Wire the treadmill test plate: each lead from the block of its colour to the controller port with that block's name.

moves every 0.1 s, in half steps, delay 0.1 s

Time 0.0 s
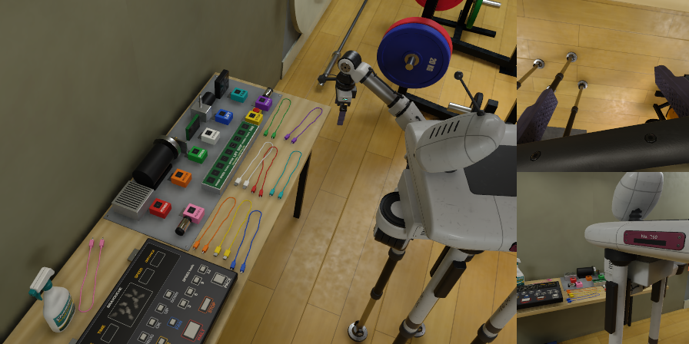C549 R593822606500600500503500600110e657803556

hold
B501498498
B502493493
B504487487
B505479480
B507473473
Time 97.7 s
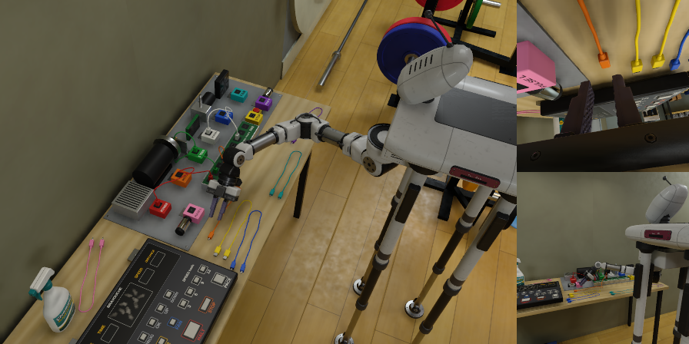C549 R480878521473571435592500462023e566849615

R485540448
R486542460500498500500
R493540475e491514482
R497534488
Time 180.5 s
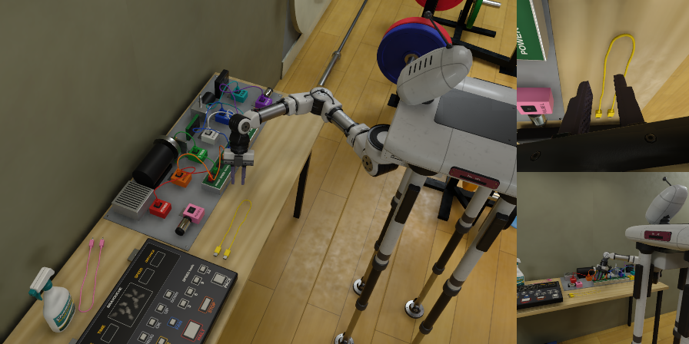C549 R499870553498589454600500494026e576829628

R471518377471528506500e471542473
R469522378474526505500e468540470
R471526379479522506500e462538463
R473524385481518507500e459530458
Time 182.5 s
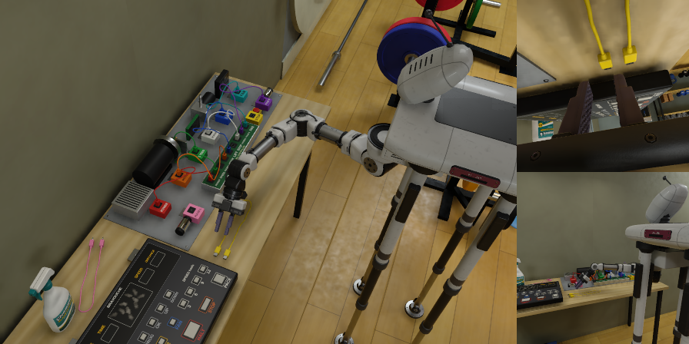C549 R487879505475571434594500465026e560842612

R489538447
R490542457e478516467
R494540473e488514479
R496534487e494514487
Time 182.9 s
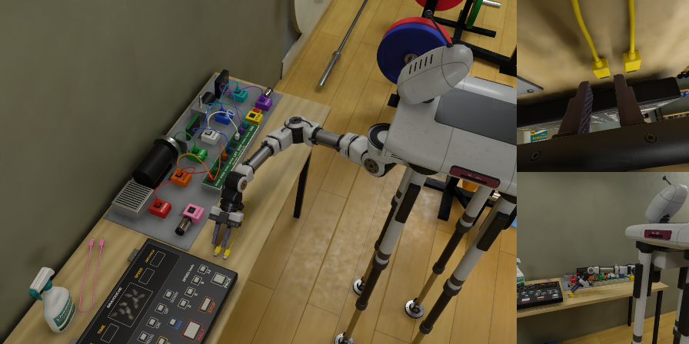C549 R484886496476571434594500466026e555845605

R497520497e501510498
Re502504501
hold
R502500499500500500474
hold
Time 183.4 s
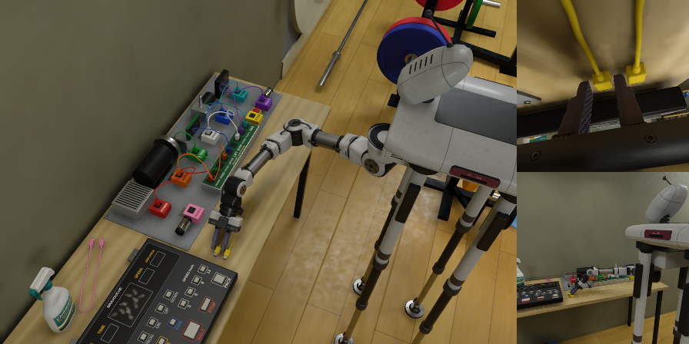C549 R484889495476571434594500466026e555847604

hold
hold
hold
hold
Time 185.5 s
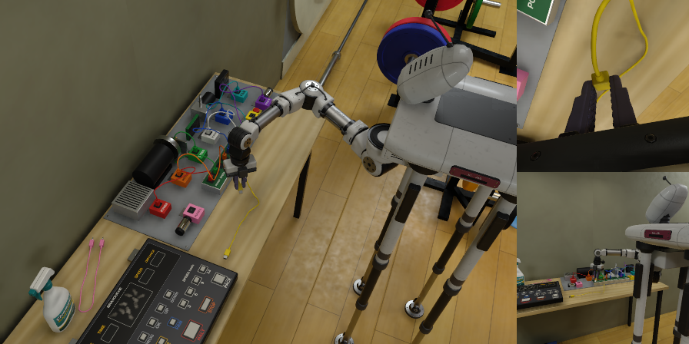C549 R503865551501600496593501537017e564811617

R520486598540454524500e558454533
R514488598539456526500e567462539
R510488599535458527500e579470544
R503492603532458530500e592478546
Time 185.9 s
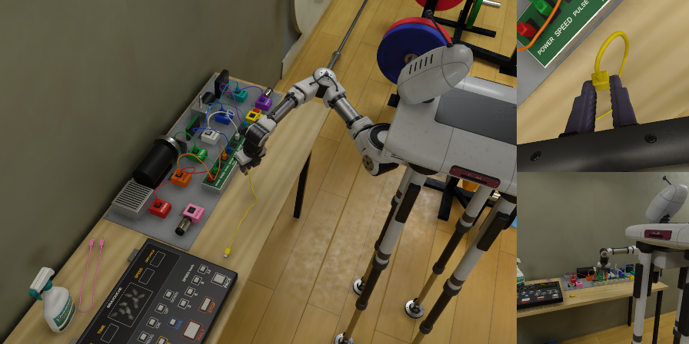C549 R507862571482596522577500564017e576801624

R498494607528458531500
R492498609526462532500
R486502608522464531500e613518544
R480508610517468529500e608526535
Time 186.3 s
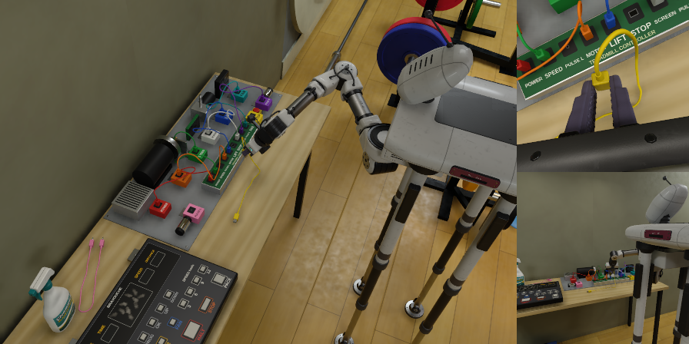C549 R506862592455584531556500583017e596800633

R473514608514472525500e596534528
R466526597510480520500
R459536581506486515500
R455546555503492510500
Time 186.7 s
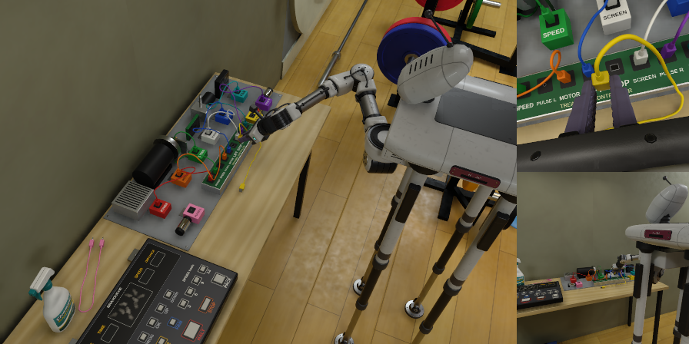C549 R501865613437573528540499592017e615806639

R459544531501498504500
R474530512e479516500
hold
hold
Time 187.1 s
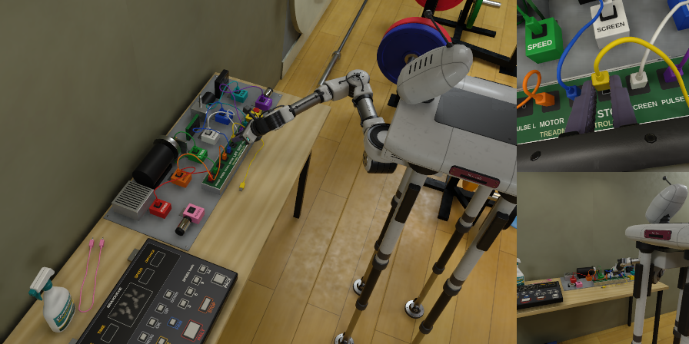C549 R494873619435571527538500592017e613814640

hold
hold
R499508498
R499516498
R500522500
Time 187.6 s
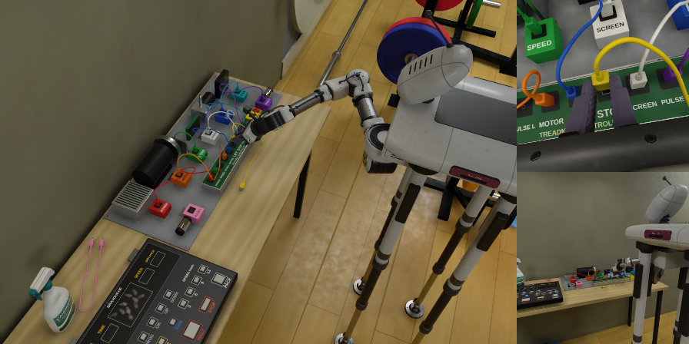C549 R494873619435571527538500592017e613814640

R500520500
R500516500
R500514500
R500510500
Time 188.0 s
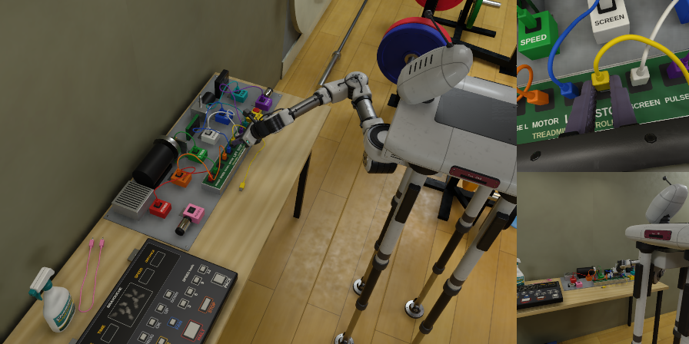C549 R494877619435571527538500592017e612817640

hold
hold
R500516500
R500524500499500496500
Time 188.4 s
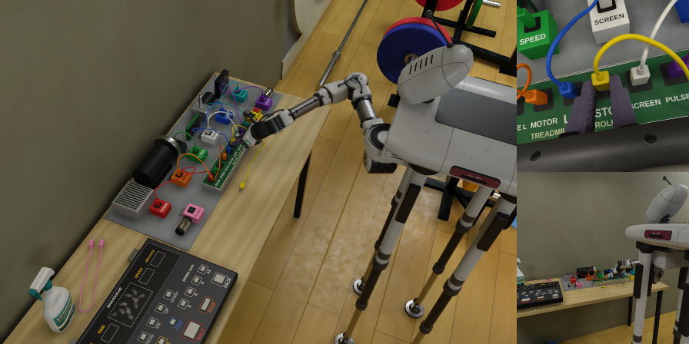C549 R494877619434570528538500592017e613818640

R498530501498500494500
R498530501498500492500
R498530501
hold
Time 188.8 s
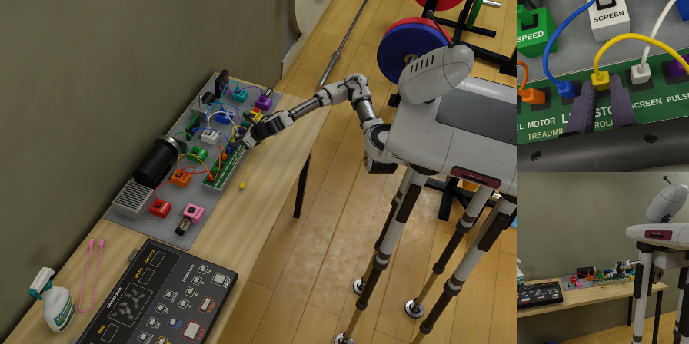C549 R494879619435570528538499592017e612819640

R500518500497500497500e493496498
R500506500e500492500
R500502500498500499500
R500498500498500501500
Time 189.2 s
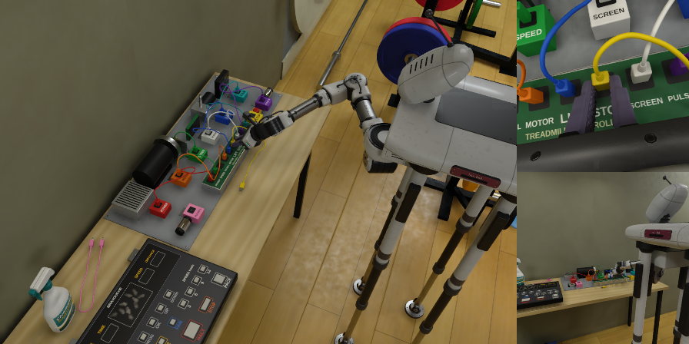C549 R494879619435571528538499592017e612818640

hold
hold
R500498500500500500510
hold
hold
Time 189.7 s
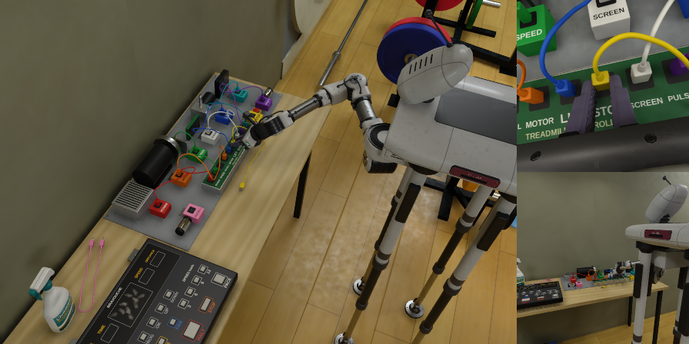C549 R494879619435571527538500592017e612818640

hold
hold
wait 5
R518480491
R534460482
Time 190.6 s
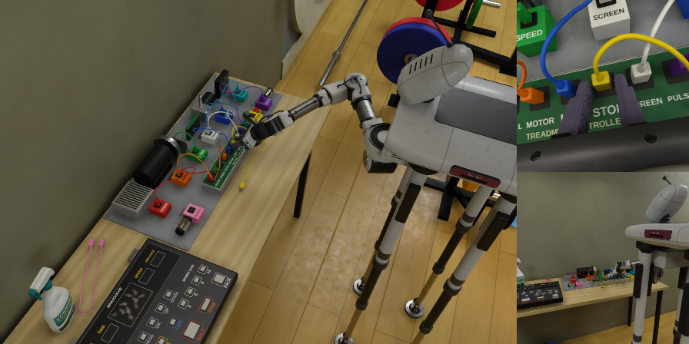C549 R494879619435571527538500592027e612818640

R542450467498506494500e516454497
R538460458494512487500
R525474455486524475500
R516486460481536464500
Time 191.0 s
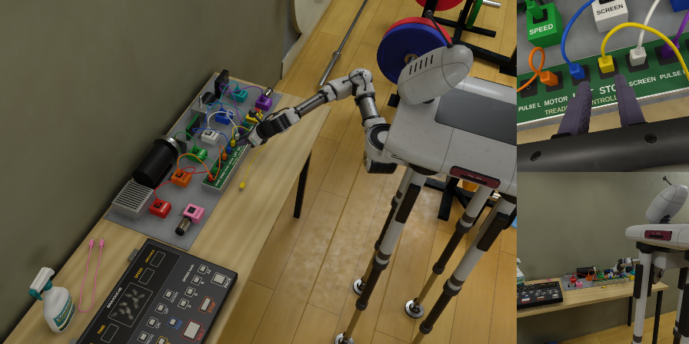C549 R502871613438574528541500591027e615811640

R508494462475544457500
R506498463469546457500e413482473
R505498467465546458500
R504498470462548461500
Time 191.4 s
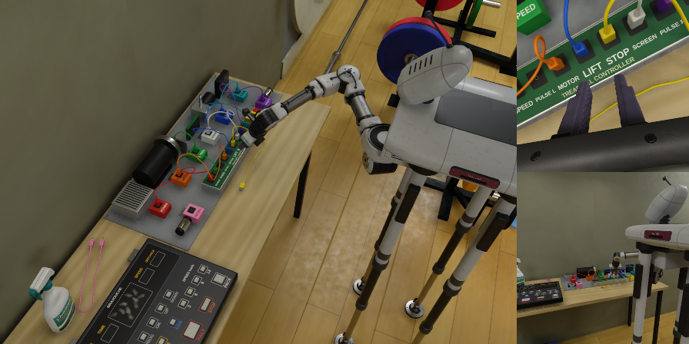C549 R504869605468591527565500576027e599806636

R504504470458548464500
R502504470456548469500
R504504470453546474500e478534496
R502504470452548477500
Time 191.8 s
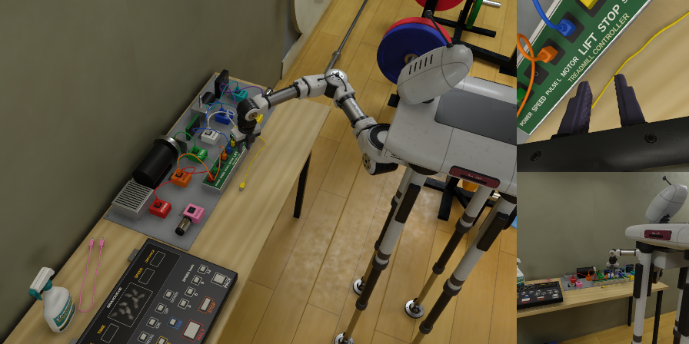C549 R504869599497600505586500551027e588810633

R502506470449548482500
R502508470448548486500
R504510470447546490500
R503512468446546495500e545572518
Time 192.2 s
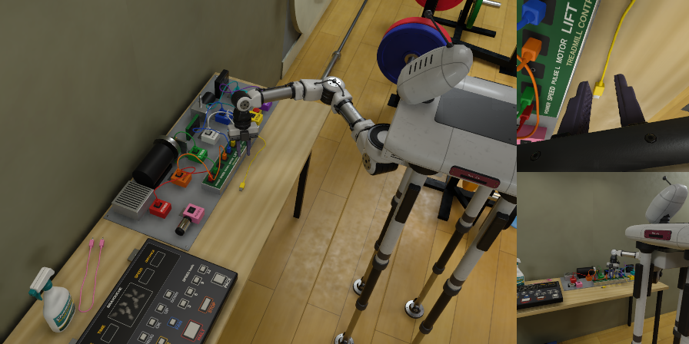C549 R505870592506595469598500519027e589820634

R503516466448544499500e555574517
R503520466452542501500e558580512
R502530464466530504500e547574505
R502536464478520504500
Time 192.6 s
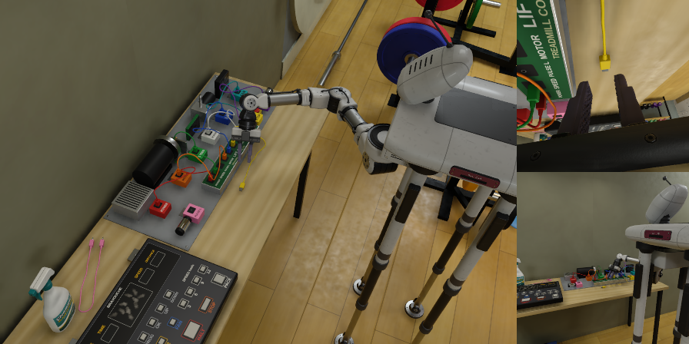C549 R505873586493578438599500488027e598835637

R502526477
R502512491496504501500
hold
hold
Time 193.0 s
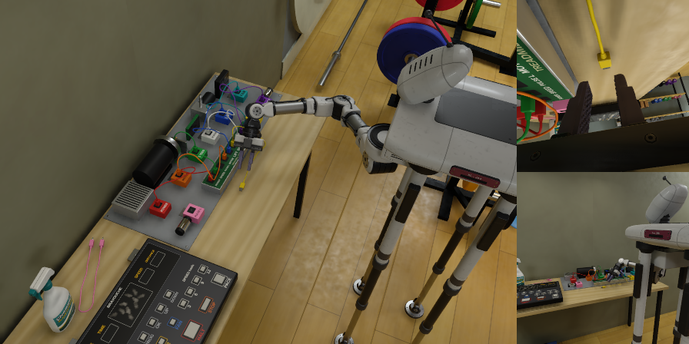C549 R505878581485571431598500479027e603843637

hold
R498512478500502500500
R495526456500504500500
R495538447499506498500
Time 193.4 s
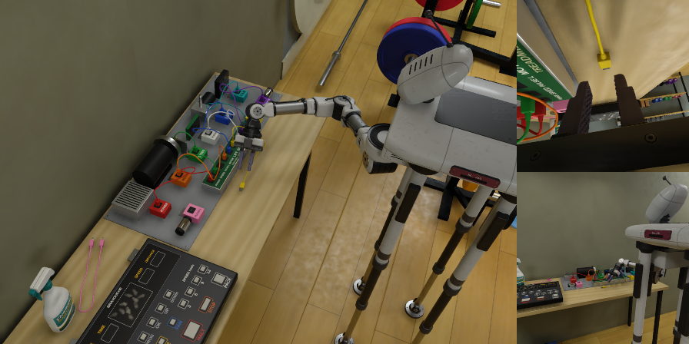C549 R505879580484571431598501478027e603843637

R494540458
R497540474500504500500e494512495
R498536486
R499522496
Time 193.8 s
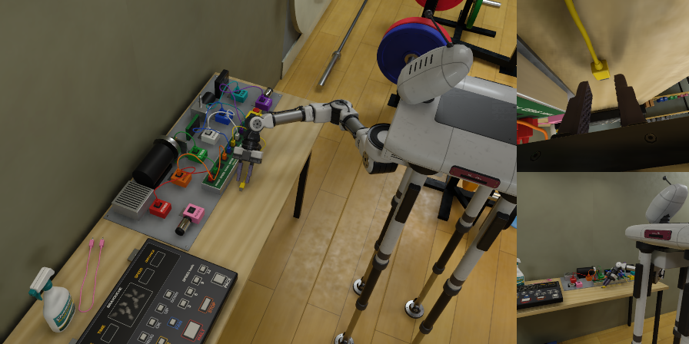C549 R504887571483571431597500475027e601847635

hold
hold
R500500500500500500473
hold
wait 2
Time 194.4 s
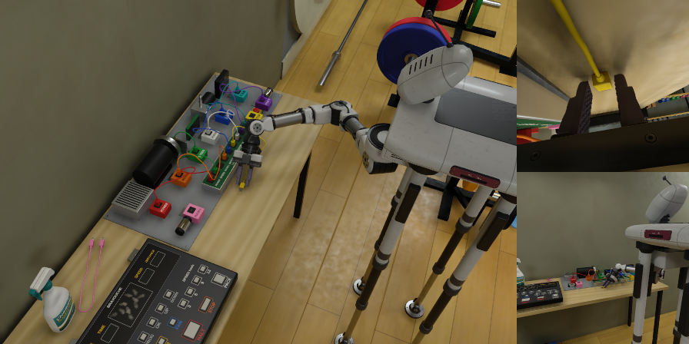C549 R504890571482571432597500475027e601848635

hold
hold
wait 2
R501472504502498499500
R502444514506494498500
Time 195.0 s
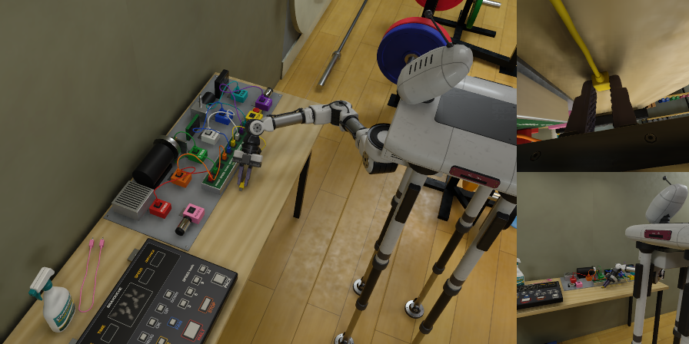C549 R504890571482571432597500475017e601848635

R504430543514486498500
R509440572524478495500
R511452597534468496500e472416504
R512462605543460498500e471408500
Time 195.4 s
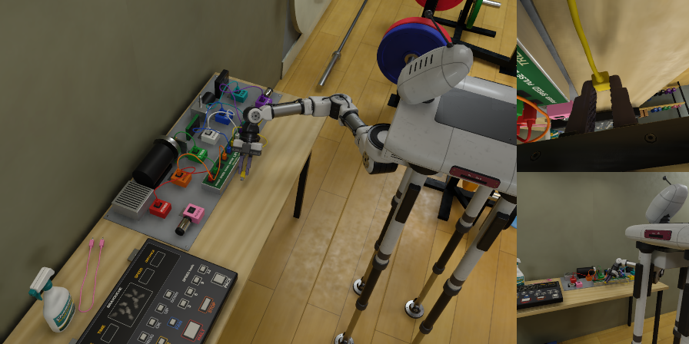C549 R505878578489577437599500483017e599839637

R511472603550456500500
R510478599553454503500
R510480593552452508500
R511482588553452512500e510436499
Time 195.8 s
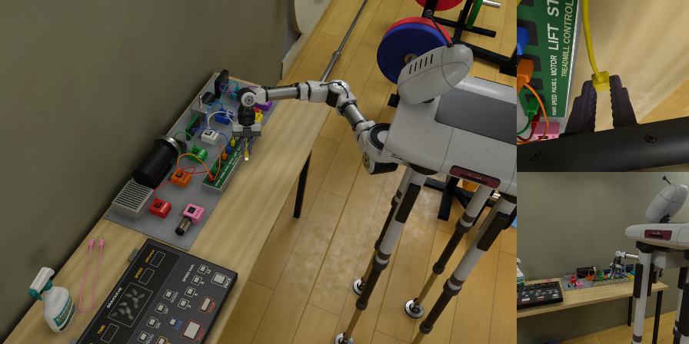C549 R508872599504593464599501512017e594822636

R514482585553452518500e528442504
R514482583550450523500e544448508
R517484580547450526500
R517484580544452529500
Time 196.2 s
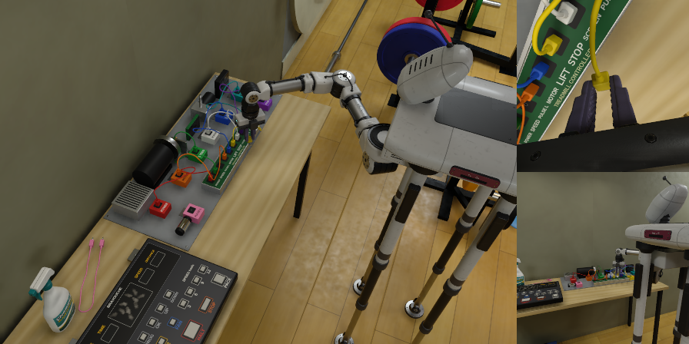C549 R510868616499600500589500545017e599811637

R520486582541454534500
R523486585537454535500e615502517
R524488589533454536500e626514511
R524488591530456537500e628532504
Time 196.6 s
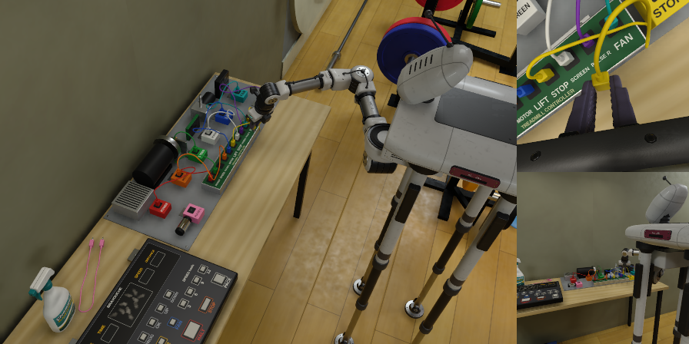C549 R514865633474593525569500572017e618808640

R522494596523462537500e622548498
R514500600518466534500e604558493
R501516598514472527500e569560493
R488530587510480520500e532558497
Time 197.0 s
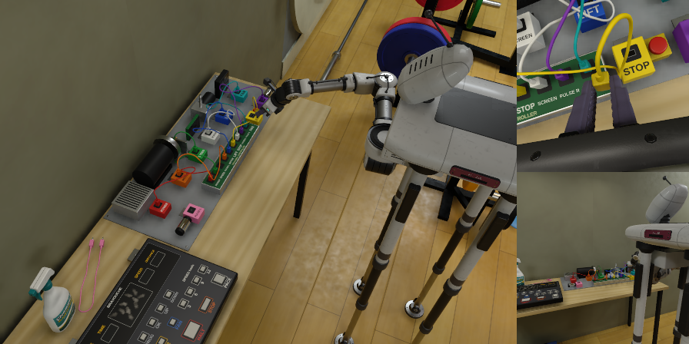C549 R519864652445578529547500588017e641816639

R472542562505490511500e492546502
R464544535e474532505
R472532512501500502500
hold
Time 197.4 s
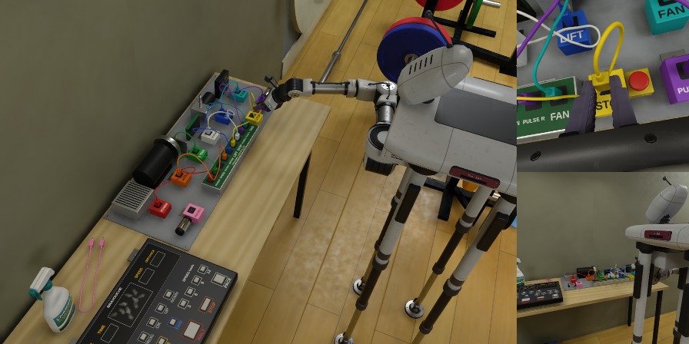C549 R515871665435571527538500593017e643826640

hold
hold
R500500500
R500502500
R500508500
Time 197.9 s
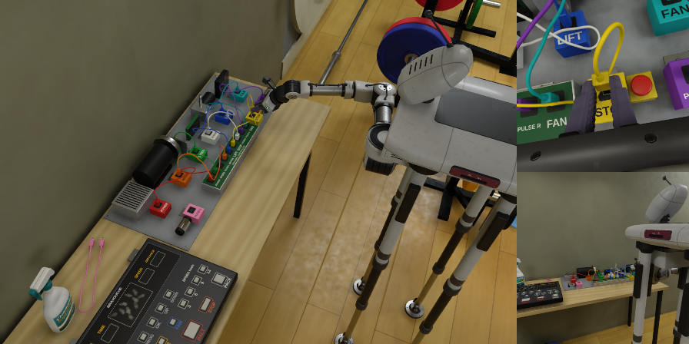C549 R513872666435571527538500592017e641827640

R500516500
R500520500
R500520500
R501518502
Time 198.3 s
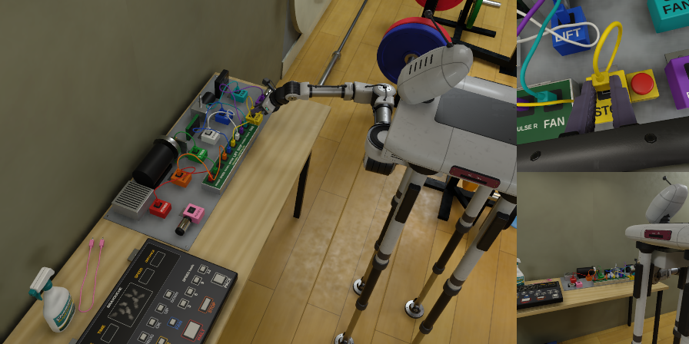C549 R513875665435571527538500592017e641829640

R500516500
R500510500
hold
hold
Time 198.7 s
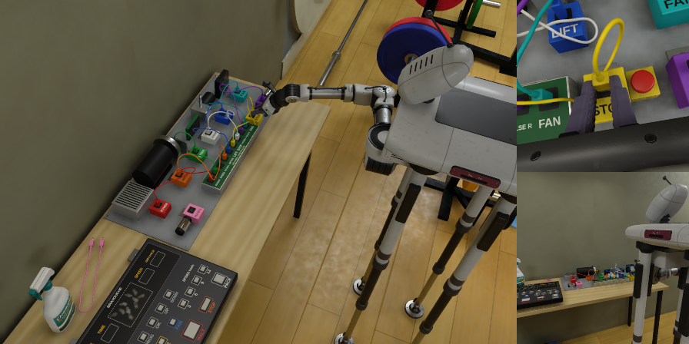C549 R514877666435571527538500592017e641831640

R500516500499500496500
R498526501
R498532501498500494500
R498530501496500495500
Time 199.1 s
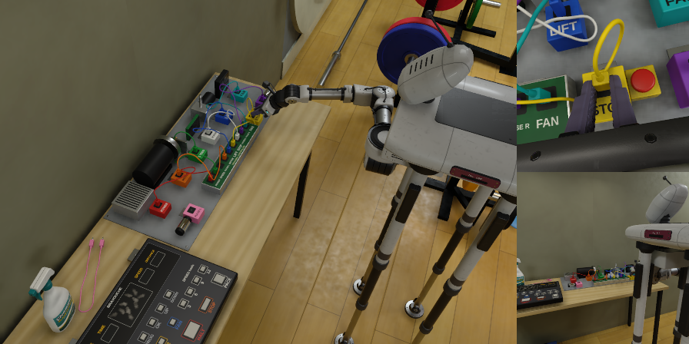C549 R514878666435571527538499592017e641831640

R498532501496500493500
R498528501
R498522501498500494500
R500510500499500498500e496492501
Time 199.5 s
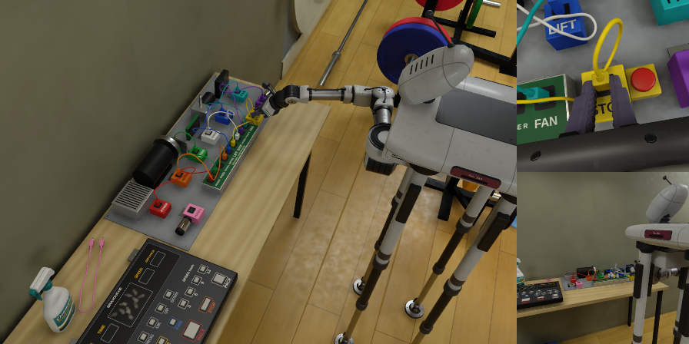C549 R514879666435571527538500592017e641832640

R500504500e498494501
R500502500500500500500e498496501
R500500500
hold
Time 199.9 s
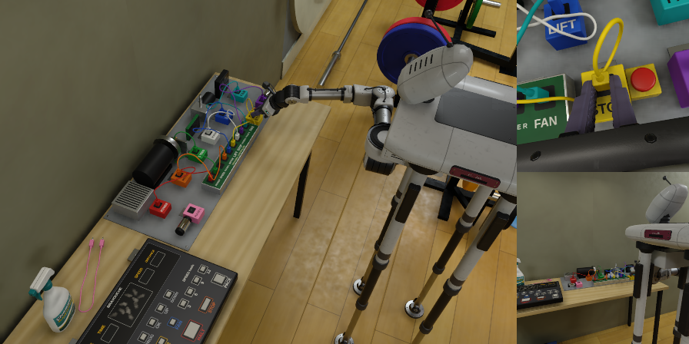C549 R514879666435571527538500592017e641831639

hold
hold
R500498500
hold
R500496500
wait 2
R500502500499500498500
R498510501
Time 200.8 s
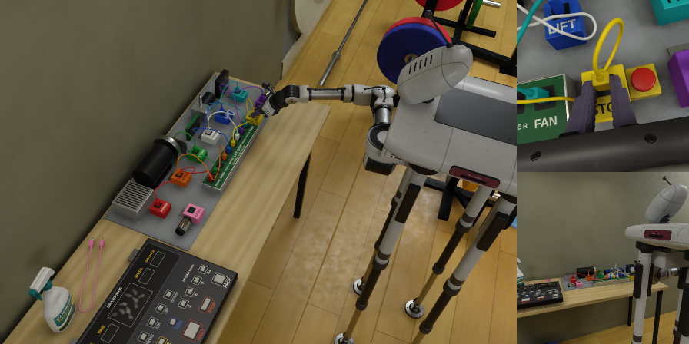C549 R514879666435571527538500592017e641831640

R498520501499500496500
R498530501498500494500
R498534501
R498532501
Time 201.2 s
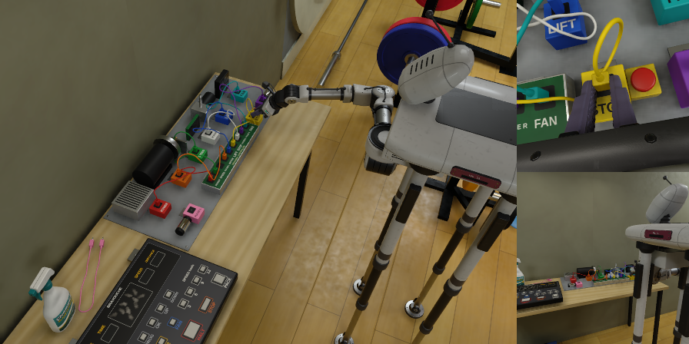C549 R514879666436572527538499593017e641831640

R498518501499500496500
R500508500499500496500
R500502500499500498500
R500500500500500500500
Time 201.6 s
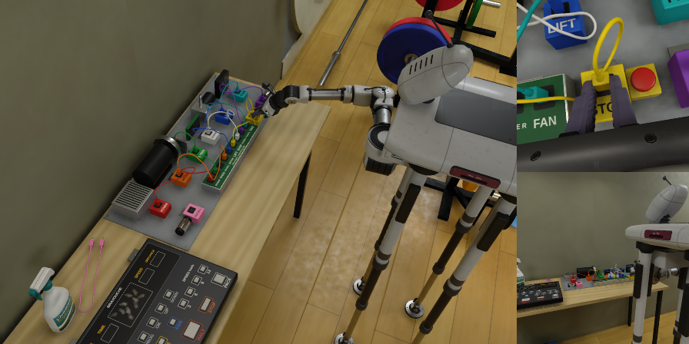C549 R514879666435571527538499593017e641831640

R500498500
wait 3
R500496500
hold
hold
R500496500501500502510
hold
hold
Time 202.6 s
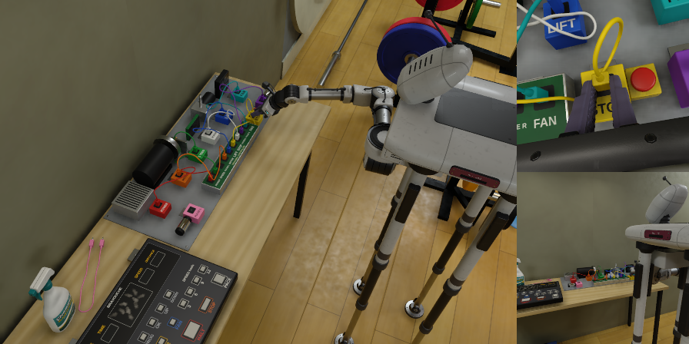C549 R514879666435571527538500593017e641831640

hold
hold
hold
hold
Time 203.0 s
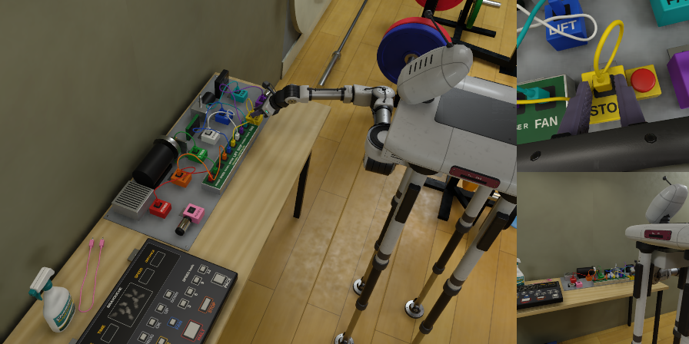C549 R514879666435571527538500593027e641831639

hold
R518476491500500500495e516480497
R534450482e534462496
R538420474499494496500
R528414469495484489500
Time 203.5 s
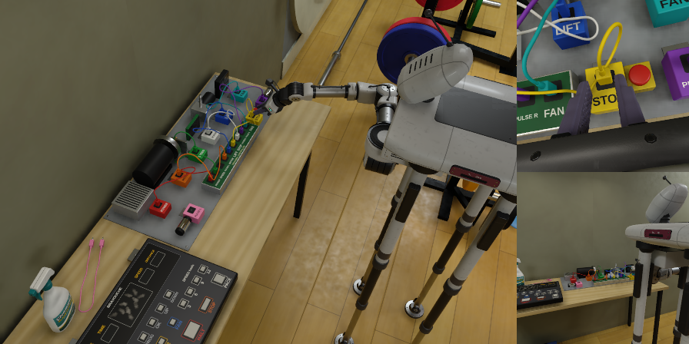C549 R518873663435571527538499593022e645828639

R509400468494472479500
R498406465494462471500
R486412458494452464500e435434506
R478424454495446462500e412438505
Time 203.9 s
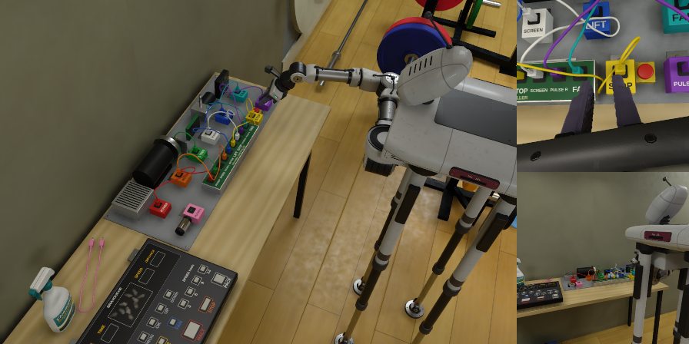C549 R520854657443581511518499598022e644815639

R472438446499444461500e396442501
R470454440503444460500e388450493
R467466437509444460500e383452486
R467476437514444461500e383458478
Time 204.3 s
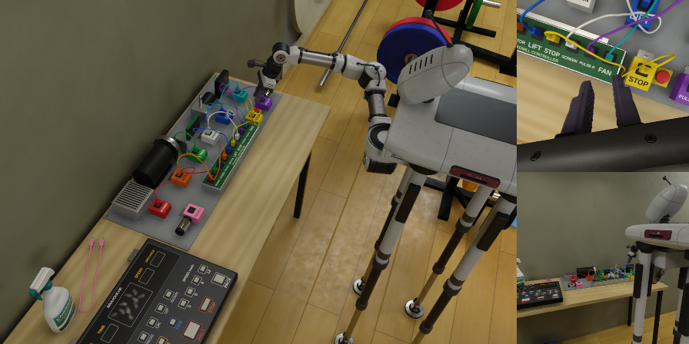C549 R514842646467594493479500598022e625803639

R467484437516444462500e387460470
R467490437519444463500
R467494437523446466500
R467498435527446469500
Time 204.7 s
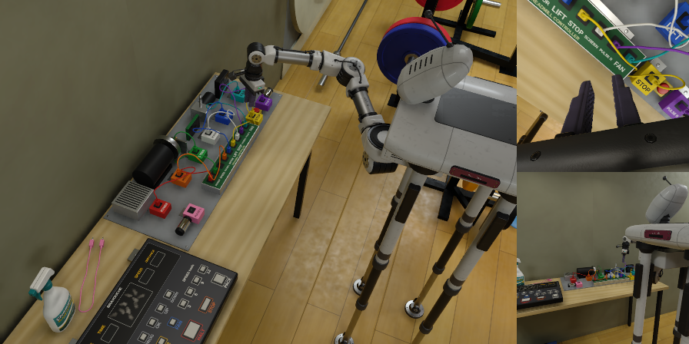C549 R507839633495600497443500582022e602795634

R469500436530446473500e416474454
R468502434530446475500e423474449
R466502433531448478500e433474449
R463504431532448482500
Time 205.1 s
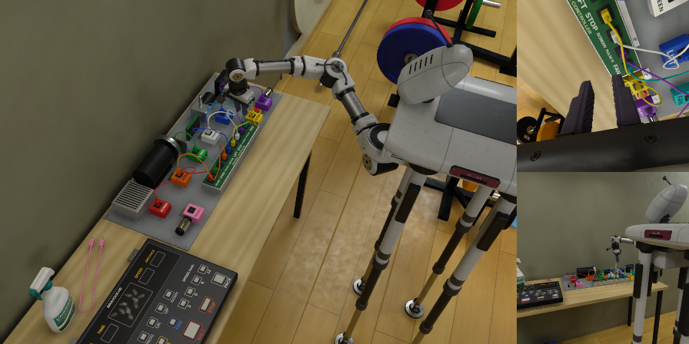C549 R501839620512598518417500555022e584790625

R463504430535450486500
R461508424534450488500
R460512420533454492500e446486445
R460518418528460496500e449492446
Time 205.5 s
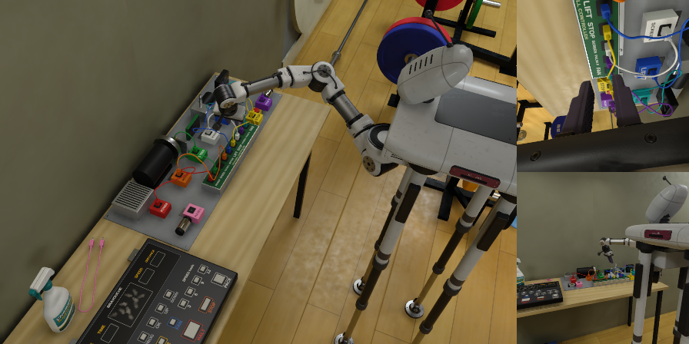C549 R493840605511589544403500523022e572787615

R460522420520472498500e450502448
R465526429512482499500e454512455
R479518456506492500500
R491508482
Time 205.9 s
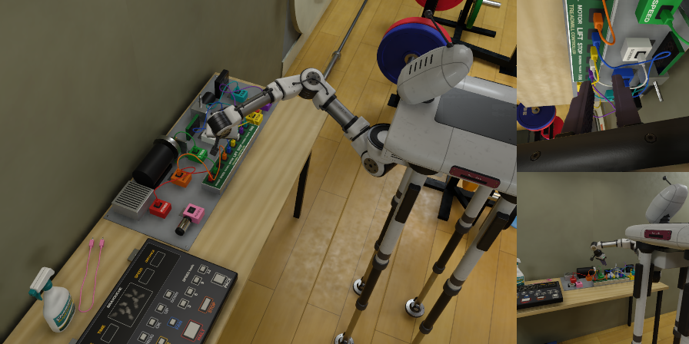C549 R485844590503582557400500505022e561787604

hold
hold
hold
B501502500
B502505500
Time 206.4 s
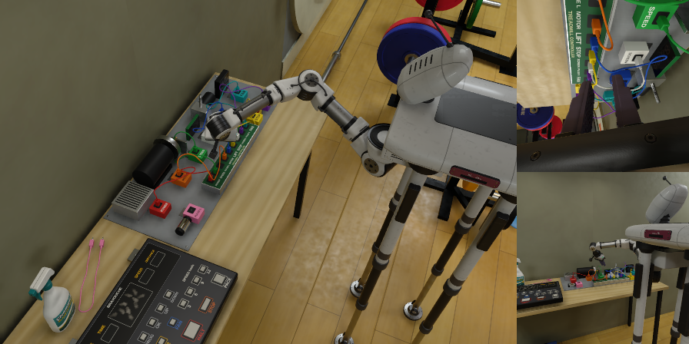C549 R484845589502582557400500505022e559788603

R500500500 B503509500
B503512500
B504515500
B505519500
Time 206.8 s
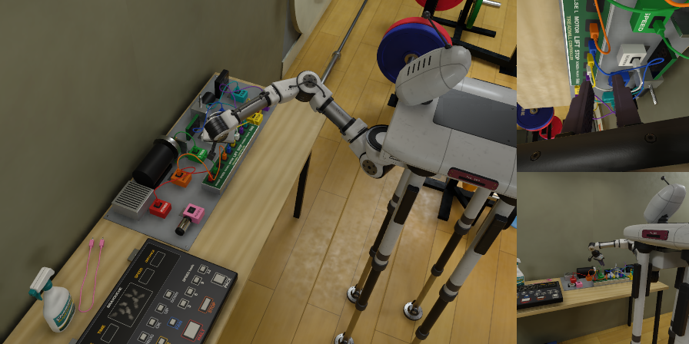C549 R482845587502582557400500505022e558788600

B507522500
B508526500
B509528500
B509531500
